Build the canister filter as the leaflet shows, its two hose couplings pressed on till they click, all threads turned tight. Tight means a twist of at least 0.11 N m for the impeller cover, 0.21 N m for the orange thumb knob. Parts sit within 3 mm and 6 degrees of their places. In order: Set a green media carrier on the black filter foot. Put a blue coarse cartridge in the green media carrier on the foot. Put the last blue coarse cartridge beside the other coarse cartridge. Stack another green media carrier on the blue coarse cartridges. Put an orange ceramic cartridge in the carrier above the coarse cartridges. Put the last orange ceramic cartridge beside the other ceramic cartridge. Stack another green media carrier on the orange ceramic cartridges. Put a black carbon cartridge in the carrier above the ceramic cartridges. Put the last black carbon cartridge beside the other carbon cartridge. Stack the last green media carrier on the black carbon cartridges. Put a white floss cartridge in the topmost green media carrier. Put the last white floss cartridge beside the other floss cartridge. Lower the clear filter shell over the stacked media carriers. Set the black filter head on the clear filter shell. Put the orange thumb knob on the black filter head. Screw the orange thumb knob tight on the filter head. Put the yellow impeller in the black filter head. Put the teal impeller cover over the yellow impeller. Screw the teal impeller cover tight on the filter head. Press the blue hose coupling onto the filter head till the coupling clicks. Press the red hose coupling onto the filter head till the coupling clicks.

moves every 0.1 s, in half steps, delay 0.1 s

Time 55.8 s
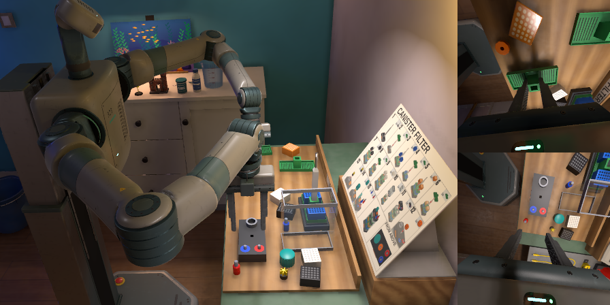C531 R503683460500600499600500498063e458617387 L511712562502591459600500504028e477626665

R498498500502500500500 L461442396500454500500
L463442396500452500500
L473440401498450500500
L485440409498450502500e555470407
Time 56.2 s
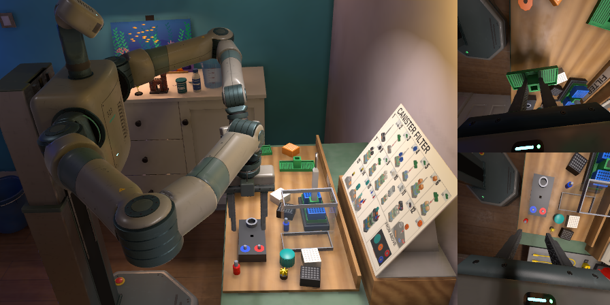C531 R503683460500600500600500498063e458617387 L505702545513592462595499531028e486621654

L502438420498450502500
L518436431498452500500
L533432442498452500500
L547430449498452500500
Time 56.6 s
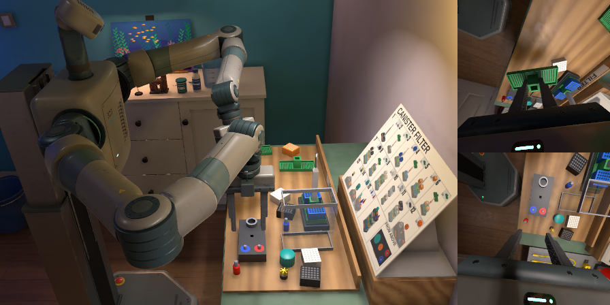C531 R503683460500600500600500498063e458617387 L505693532522592466584500555028e495616638

L562430459500452500500
L574428466500450500500
L587428475500450500500e511452439
L595426481500452498500e507452444
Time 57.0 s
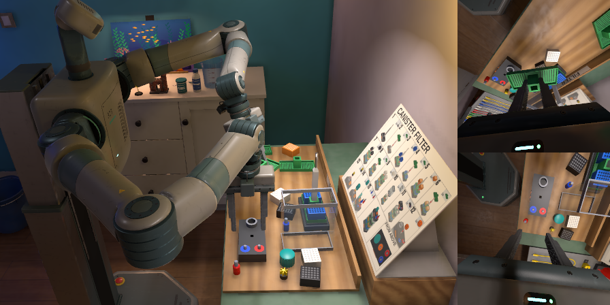C531 R503683459500600500600500498063e458617387 L516681524531592474564500577028e498608625

L601426487500452498500e505454444
L604426489500452498500
L606424489498452498500
L604426489498452498500
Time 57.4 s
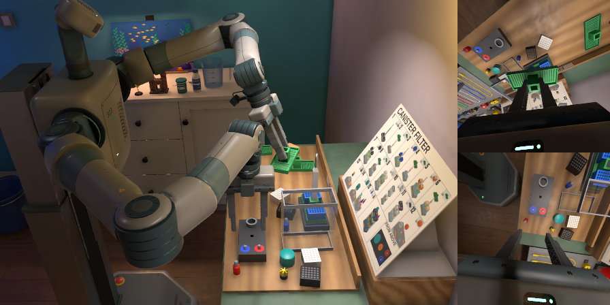C531 R503683459500600500600500498063e458617387 L533668521537592485539500592028e499599615

L596434489500456498500
L584444492500460498500
R496498502 L564466493500470498500e503486438
L546486498500478498500
